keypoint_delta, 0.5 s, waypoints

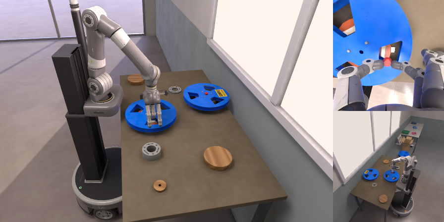R -80 831 1105, 0 100 -1, 23 -1 -97, 16, tips 0 -23 158, 30 95 176, 0 16 160, -30 94 176. Base. Camera 937, 1 59 81, 100 -1 0

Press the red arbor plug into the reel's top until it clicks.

R489513585503499488497500516t500510495i500500500m500486493r500500500 B500500500
